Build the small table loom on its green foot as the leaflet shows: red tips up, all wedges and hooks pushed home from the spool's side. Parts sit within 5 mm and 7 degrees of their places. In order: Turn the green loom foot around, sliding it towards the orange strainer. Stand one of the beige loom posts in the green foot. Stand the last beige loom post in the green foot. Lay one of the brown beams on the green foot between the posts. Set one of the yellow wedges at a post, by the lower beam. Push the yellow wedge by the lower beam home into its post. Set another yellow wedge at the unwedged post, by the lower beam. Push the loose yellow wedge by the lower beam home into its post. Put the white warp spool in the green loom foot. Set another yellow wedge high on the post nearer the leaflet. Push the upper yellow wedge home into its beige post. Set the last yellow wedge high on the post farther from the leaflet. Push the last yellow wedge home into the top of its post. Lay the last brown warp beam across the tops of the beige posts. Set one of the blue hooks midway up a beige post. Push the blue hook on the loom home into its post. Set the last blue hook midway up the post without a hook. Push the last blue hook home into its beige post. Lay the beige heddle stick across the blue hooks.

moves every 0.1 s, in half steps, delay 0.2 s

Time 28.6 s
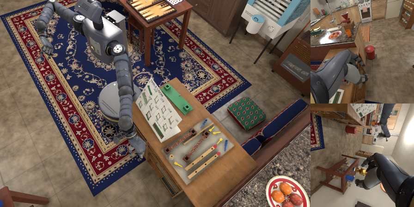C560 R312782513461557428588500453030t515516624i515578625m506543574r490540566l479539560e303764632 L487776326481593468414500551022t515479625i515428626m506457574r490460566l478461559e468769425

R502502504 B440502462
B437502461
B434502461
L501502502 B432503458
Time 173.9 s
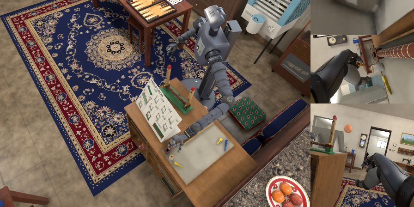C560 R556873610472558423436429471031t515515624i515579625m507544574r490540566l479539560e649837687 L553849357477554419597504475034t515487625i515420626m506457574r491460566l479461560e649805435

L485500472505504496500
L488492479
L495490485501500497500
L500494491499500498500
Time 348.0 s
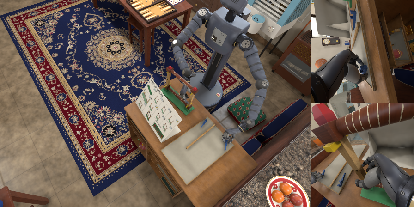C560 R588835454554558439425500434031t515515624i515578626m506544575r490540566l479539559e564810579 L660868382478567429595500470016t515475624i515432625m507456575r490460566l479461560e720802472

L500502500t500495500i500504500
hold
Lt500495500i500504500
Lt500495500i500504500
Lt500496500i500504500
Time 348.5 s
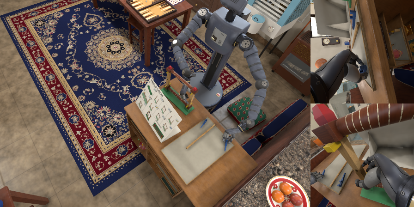C560 R588835454554558439425500434031t515515624i515578626m506544575r490540566l479539559e564810579 L660868382478567429595500470010t515471624i515435625m507456575r490460566l479461560e720802472

Lt500496500i500504500
Lt500496500i500504500
Lt500495500i501504500
Lt500498499i500502499
Lt501494498i501507498m500500498r500500499l500500498
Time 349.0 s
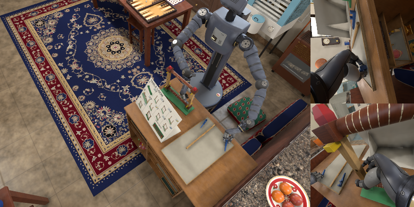C560 R588835454554558439425500434031t515515624i515578626m506544575r490540566l479539559e564810579 L660868382478567429595500470004t515467625i515439626m507456575r490460566l479461560e720802472

Lt501489496i502511496m500500497r500500497l500500497
Lt501487496i502512496l501500497
Lt501487496i502512496m500500497r500500497l501500497
Lm500500497r500500497
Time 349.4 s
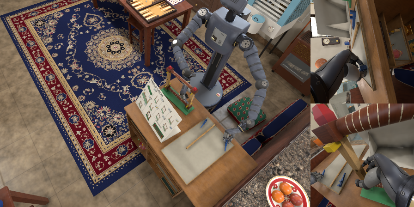C560 R588835454554558439425500434031t515515624i515578626m506544575r490540566l479539559e564810579 L660868382478567429595500470002t515465624i516441625m507456573r490460565l479461558e720802472

L500500500m500500497l500500497
L500492500m500500497r500500497
L500480500
L500466500m500500497r500499497l500499498e523482503
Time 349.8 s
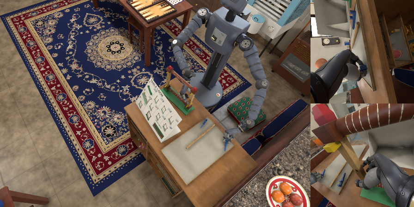C560 R588835454554558439425500434031t515515624i515578626m506544575r490540566l479539559e564810579 L660868382478567429595500470001t515465624i516441625m507456570r490460561l479461555e720802472

L501454502e528482505
L501446502t502488496m500500497e528478505
L500454500m500500497r500499498l500499499e521480502
L500480500e512488501
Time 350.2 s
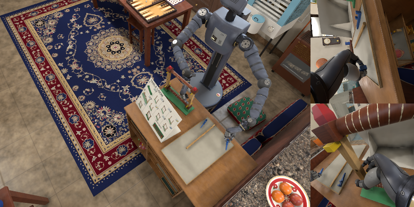C560 R588835454554558439425500434031t515515624i515578626m506544575r490540566l479539559e564810579 L660861382478567429595500470001t515465624i516441625m507456566r490459558l479460553e724799473

hold
L499502498m500499499r499499499l500499499
hold
hold
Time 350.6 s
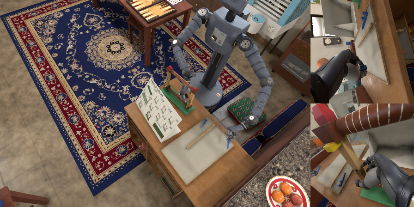C560 R588835454554558439425500434031t515515624i515578626m506544575r490540566l479539559e564810579 L661855382478567429595500470001t515465624i516441625m507456564r490459556l478459552e727796473

R500502500t500503500i500495500 L499484503
Rt500504500i500494500 L498466505500502500500
Rt500504500i500494500 L492452521500508500500
R500502500t500504500i500494500 L484448542501514502500
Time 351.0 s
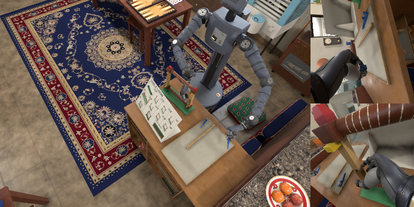C560 R588835454554558439425500434030t515516624i515577626m506544575r490540566l479539559e564810579 L660853382478567429595500470002t515465624i516441625m507455563r490458556l478458551e728796473

Rt500504500i500494500 L476456563501516502500
Rt500504500i500494500 L468468580501516502500
Rt500504500i500493500 L462476587500514500500
Rt500504500i501494500 L461480590500512500500
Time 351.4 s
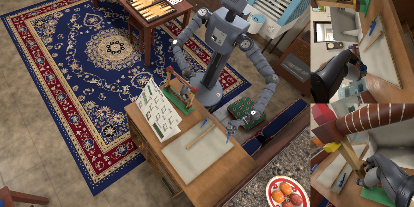C560 R588835454554558439425500434021t515521624i515570626m507544575r490540566l479539559e564810579 L657842390472567431593500462002t515465624i516441625m507455563r490458556l478458551e735788475

Rt500504500i501493500 L460482592501512502500
Rt500504500i501493500 L460484592501514502500
Rt500504500i500498499 L462486592501514502500
Rt500505500 L461486590501512502500
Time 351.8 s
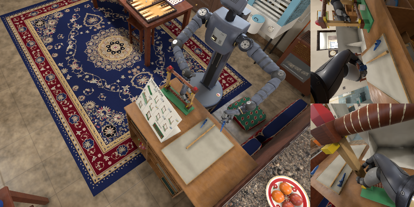C560 R588835454554558439425500434014t515525624i516563626m507544575r490540566l479539559e564810579 L648837410465567434588501453002t515465624i516441625m507455563r490458556l478458551e742780478

R503508501t499500500i500497499 L461486590500512500500
R503512501t501515496i503479494m500500498r500501499l500500499 L461486590500512500500
R500510500t503529488i507465484m500500497r500500497l500500497 L460486591501512502500
Rt505540480i509456474m500500497l501500497 L460486591501512502500
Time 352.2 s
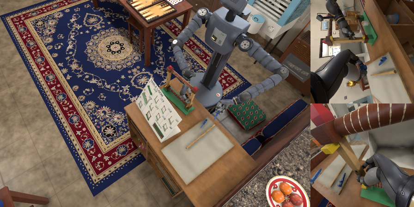C560 R588836454554558439425500434010t515528625i516563626m507544575r490540566l479539559e564810579 L639834431458566438584501445002t515465624i516441625m507455563r490458556l478458551e745776480

R501506502500500500500m500500497r500500497 L460486591500512500500
Rt505540480m500500497r500500497l501501498 L458486591500512500500
R501506502m500500497l501501498 L454486589501512502500
Rm500500497r500500497l500500498 L453488585501514502500e476524485
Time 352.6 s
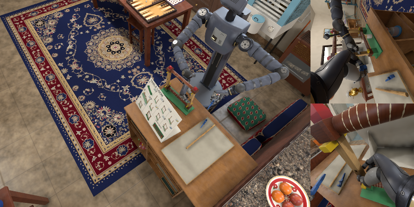C560 R588836454554557438425500434007t516530624i516560626m507544571r491540563l479539557e565811579 L630830451453566442578501438002t515465624i516441625m507455563r490458556l478458551e745776479

Rm500500497r500500497l500500498 L450492573501518502500e465530481
L446494555501518502500
Rm500500497r499501497l500501498 L449502523502514499500
L454506495500510500500
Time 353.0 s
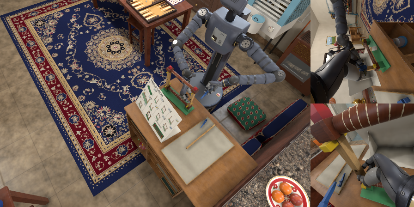C560 R588836454554557438425500434007t516531624i516561626m507544568r491540560l479540554e565811579 L620827470446566448571502429002t515465624i516441625m507455563r490458556l478458551e740782476

L467508484500506500500
Ri509456473m500501498r500501499l500501499 L477506484
L489504490
hold
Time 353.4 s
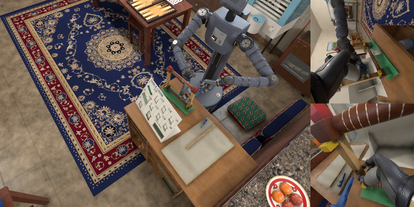C560 R588836454554557438425500434007t516531624i516561626m507544565r490541557l479541552e565811579 L609827471442566452565502424002t515465624i516441625m507455563r490458556l478458551e731789473

Rm500500499r500501499
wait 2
L490504493500498504500
L481508487499496507500
L480506485
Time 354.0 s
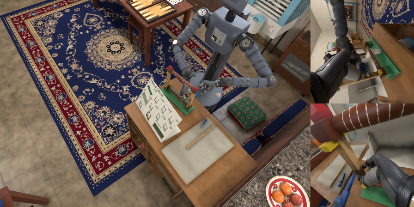C560 R588836454554557438425500434007t516531624i516561626m507545563r490542556l478541551e565811579 L608827470442566453565502424002t515465624i516441625m507455563r490458556l478458551e729790472

L483502488
L490502493
L498502496
Rt504537481r500501500
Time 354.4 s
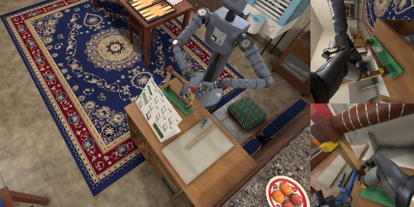C560 R588836454554557438425500434007t516531624i516561626m507545563r490542556l478541551e565811579 L604828467441564451566504425002t515465624i516441625m507455563r490458556l478458551e726793471

hold
hold
R501508502 L500502500t500494498i501506498
L503502501t499500500i500501500
R501510502 Lt500501500i500498500
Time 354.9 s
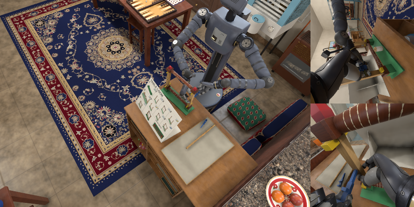C560 R588836454554557438425500434007t516532624i516562626m507545563r490543556l478541551e565811579 L604828467441564451566504425002t516465624i516441625m507455563r490458556l478458551e726793471

R501512502 L504502505t500502500i499497500
R500514500 L523504522t501503500i500497500
R500514500 L540504535
R501514502 L540504515t500503500i500499500m500500502r500501502l500501501
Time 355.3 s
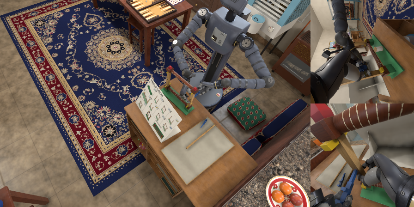C560 R588836454554557438425500434007t516532624i516562626m507545563r490543556l478541551e565811579 L605828467440564451566504425005t515467624i516439625m507455563r490458556l478458551e727793472

L527508486m500502506r500502506l501503503
L505508478i499499500m500501504r500501505l501502505
R503514501 L491504484m499501507
R511514510 L489502490r500500502l500500502
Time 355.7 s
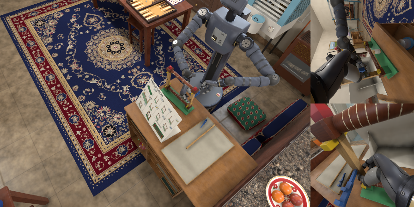C560 R588837454554557438425499434007t516532624i516562626m507545563r490543556l478541551e565811579 L612828470441564451566504425009t516470624i516437625m507455565r490459558l478460552e734788474

R520514520 L490502492m499500505r500500502l500500502
R529514524t503533484e494512516 L488500488m500500502r500500502
R529514524t502527486 L484498483m500500502r500500502
R521512517 L485498487i499496501r500500502l501500502
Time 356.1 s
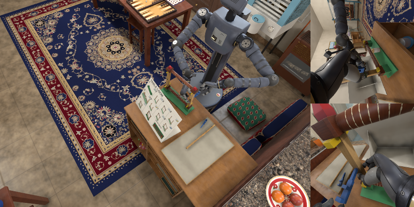C560 R589837456553557438424499435004t517538622i516568627m507545563r490543556l478541551e565813581 L611829468441564452566504425008t515470624i516438625m506457572r490460562l478461556e732789473

R516512510t503525486 L489498490i498495501r500500502
Li498494501
Li498493501l500500501
Rt503522487i510441471 Li498493502
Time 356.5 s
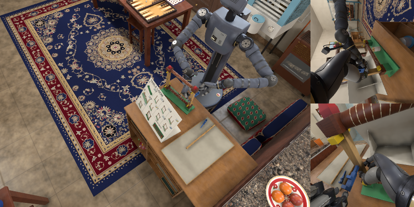C560 R591837458553557437424499435001t516544620i515574627m507545563r490543556l478541551e564814582 L609829467441565452565504425007t515470624i516440624m506457574r490459565l479461558e731790473

R508512503 L485500487
R504512500 L473498479i497494502
R504512500 L471498476
L476500476
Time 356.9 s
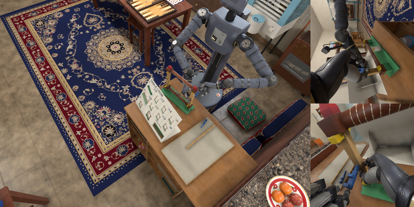C560 R591837458553557437424499435000t516545620i515575627m507545563r490543556l478541551e564814582 L608829467440564452565504425009t515470624i516436625m506457574r490459565l478461559e730791473

L480500476
L481500478i498496500
R511512506 L479500479
R519512513 L479502477
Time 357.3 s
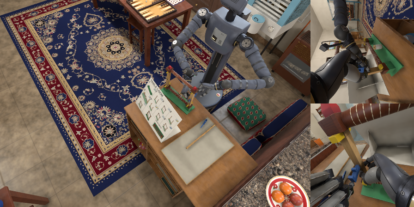C560 R591837458553557437424499435000t517545620i515575627m507545563r490543556l478541551e564814582 L605828464440565452565504424009t515470624i515435626m506457574r490459565l478461559e726793471

R520512515 L481504478
Rt502515491
R504514498t502511493 L494506483i497493502
R491514484 L503506488
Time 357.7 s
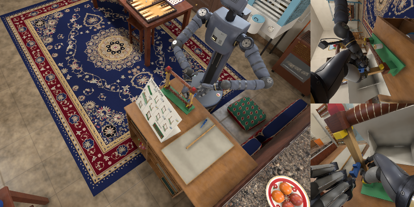C560 R592837459553557437424498435000t517554615i515584627m507545563r490543556l478541551e564815583 L603828463440565453565505424008t515470624i516438624m506457574r490459565l478461559e724794471

R482512480t502512492i510433472 L513508499i497493502
R479510479t503519488i510439474 L520508511
R484506483t503526484i509446475 L532506523i499500500
R491500491t504531482i509449476 L542506534i501504499
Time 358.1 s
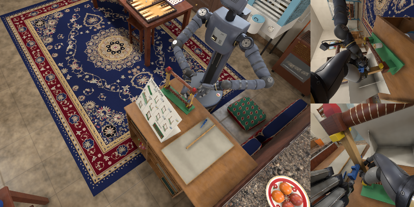C560 R590836456554557438425499434000t517544620i515574627m507545563r490543556l478541551e565813581 L604828463440564451566504425011t515470624i514432626m506456574r490459565l478461559e726793471

R495498498 L534504531i501505499r500500501
R496498500t504532481
L501502502
hold
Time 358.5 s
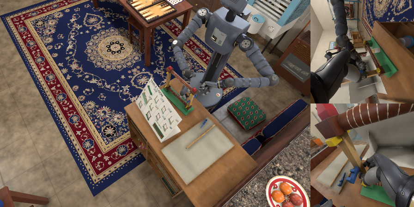C560 R588836454554557438425500434003t516541621i514571627m507545563r490543556l478541551e565811579 L612828469440564451566504425010t515470624i515434626m506457574r490459566l478461559e733789474

Rt506532480
hold
hold
hold
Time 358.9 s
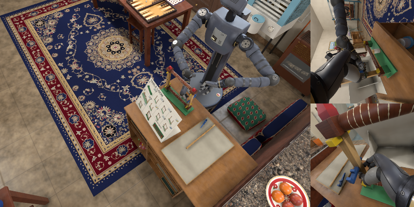C560 R588836454554557438425500434003t516541621i514571627m507545563r490543556l478541551e564811579 L612828469441564451566504425009t515470624i515436626m506457574r490459566l478461559e734788474

hold
R498498501e493486499
Rt506532479i510449476
hold
R501498502
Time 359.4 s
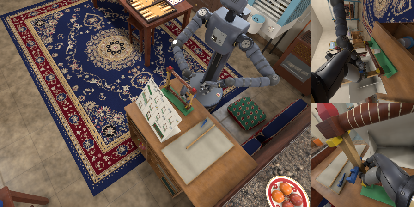C560 R587836454554557438425500434002t516541621i514571627m507545563r490543556l478541551e564810579 L612828469441564451566504425009t515470624i515436626m506457574r490459566l478461559e734788474

hold
Rt504522488i506464488 L504500505t500504500i500496499
Rt501506498i501491499 L516496515
Rt500499500i499501500 L525494522
Rt499499500i498504500e511518504 L517498514
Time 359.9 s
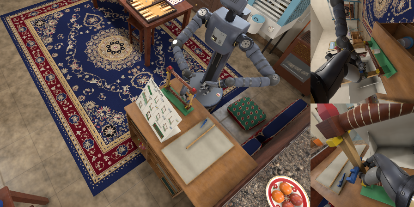C560 R587836454554557438425500434003t516540621i515570627m507545563r490543556l478541551e564810579 L613828470441564451566504425012t515472624i515434625m506457574r490459566l478461559e734788474

Rt500498499i499504499e525540506
Rt500495500i500503499m500500501r500500501l500500501e532544503
Rt500482502i501507498m500499505r500499502e536542501
Rt499480503m500499506r500498506l500498505e539540500
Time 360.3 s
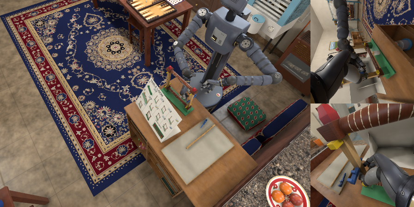C560 R588835454554557438425500434008t515538621i513575627m507545563r490543556l478541551e567814580 L616827472441564451566504425015t515474624i515432625m506457574r490459566l478461559e737785475

Ri501503499m500500506r500499504l500499503e543536498 L501500502
Rt500491502i501499500m499500506l501497504e538528496 L508502499500498500500
Rm499499505r500500502l501498503 L530508489499494498500
R499502498l501499503 L543518474501492497500
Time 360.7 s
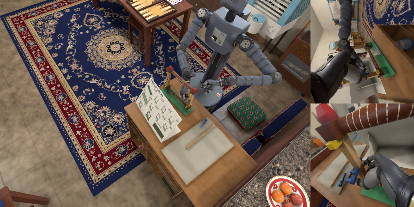C560 R588836454554557439425500434029t515518624i515580625m507544569r490541561l478540555e576823580 L616827472441564451566504425015t515474624i515432625m506457574r490459566l478461559e737785475

R499500498m500500502r500500502e486486498 L534532443501490497500
R496500500r500500502e480484500 L519540415499490498500
R487496506l500500501 L509546404499492498500
R482488514r500500502 L507548405500492496500
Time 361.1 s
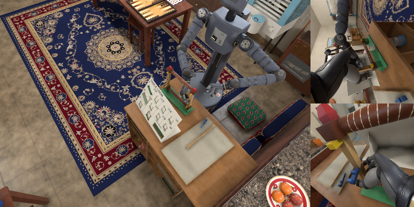C560 R588835454554557438425500434031t515515625i515579626m506543574r490541563l479538558e577824579 L623832462445565447571503430015t515474624i515432625m506457574r490459566l478461559e741781477

R476478524 L508546406500492496500
R482476532r500499501l500501501 L508544411499492498500
R507488536 L508550420499492498500
R535504544497500499500 L505554434499492498500e474526492
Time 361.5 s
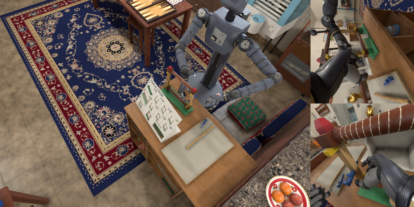C560 R583832458554557438425500434031t515515625i515579626m506544574r490541565l479538559e573823582 L625842441450566444575502434015t515474624i515432625m506457574r490459566l478461559e738786476

R554514557495502498500 L504554456499494498500e478524495
R556514576490504498500 L501548478497496499500
R539506592483508497500 L502540495
R520496603476510495500e524558603 L500526500499498498500
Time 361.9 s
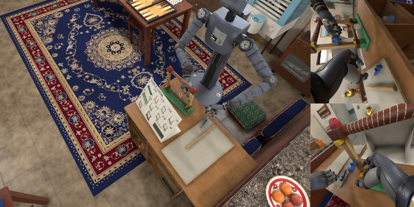C560 R591832469553555436424499435031t515515625i515579626m506544574r490540566l479539560e574830591 L626853428453567442578501438015t515474624i515432625m506457574r490459566l478461559e732794475

R503488604476510495500e525548609 L501516502
R491484603479508496500e530536605 L500506500
R484480601480508496500e523522604
R479476599482508495500
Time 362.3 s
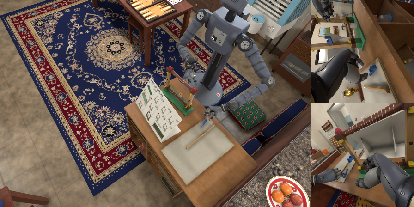C560 R595830491549543424419491442031t515515625i515579626m506544574r490540566l479539560e580844613 L626858428455567441579500439015t515474624i515432625m506457574r490459566l478461559e731798475

R474474597483506497500
R468474595484506498500
R466474594486506498500
R462474592488506497500
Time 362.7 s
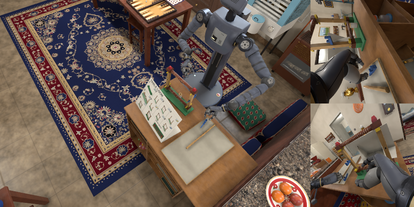C560 R590823513546531417416486448031t515515625i515579626m506544574r490540566l479539560e585847637 L626858428455567441579500439015t515474624i515432625m506457574r490459566l478461559e731798475

R460472591489504496500
R456470588490504498500e482442600
R450470584493504499500e477430596
R444468580495502498500e475420590
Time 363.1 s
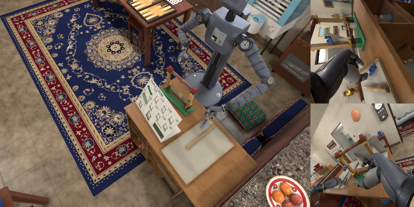C560 R581816533543523412413483453031t515515625i515579626m506544574r490540566l479539560e585840660 L626858428455567441579500439015t515474624i515432625m506457574r490459566l478461559e731798475

R436468573e465404584
R428468563500500500500e453386571
R416468547507498501500e437366550
R420470527512496501500
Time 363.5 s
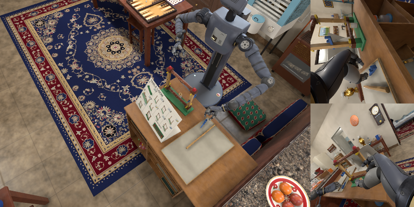C560 R568809551542520411412482455031t515515625i515579626m506544574r490540566l479539560e579822680 L626858428455567441579500439015t515474624i515432625m506457574r490459566l478461559e731798475

R446482507509496500500
R474494496505498502500
R484498494503498503500
R486498493504498500500
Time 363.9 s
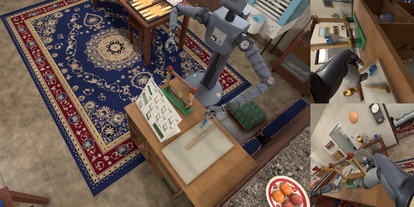C560 R554803556544527414414485451031t515515625i515579626m506544574r490540566l479539560e567796688 L626858428455567441579500439015t515474624i515432625m506457574r490459566l478461559e731798475

R484498494504498500500
R484500494505498502500
R488500492505498502500
R488498492504498500500
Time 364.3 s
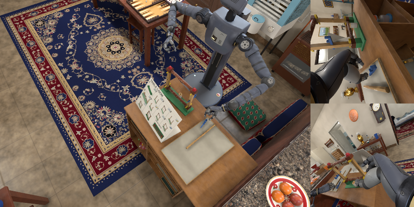C560 R551803554545530416415486449031t515515625i515579626m506544574r490540566l479539560e562790686 L626858428455567441579500439015t515474624i515432625m506457574r490459566l478461559e731798475

R485498496504498500500
R483498497504498500500
R484500494504498500500
R484498494505500502500
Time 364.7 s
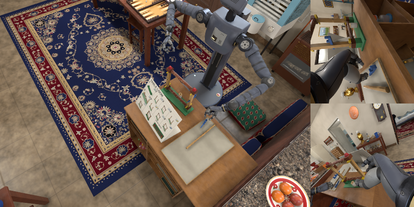C560 R548802553546533418416487447031t515515625i515579626m506544574r490540566l479539560e559784684 L626858428455567441579500439015t515474624i515432625m506457574r490459566l478461559e731798475

R482498489508500503500
R481500478510496502500
R481500467512494501500
R480500465514494502500
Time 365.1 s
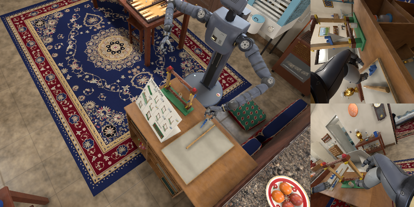C560 R544801551546537420416489446031t515515625i515579626m506544574r490540566l479539560e556780681 L626858428455567441579500439015t515474624i515432625m506457574r490459566l478461559e731798475

R478502466514494502500e475510463
R480502452514494502500
R485506423517492503500
R493514402520492504500
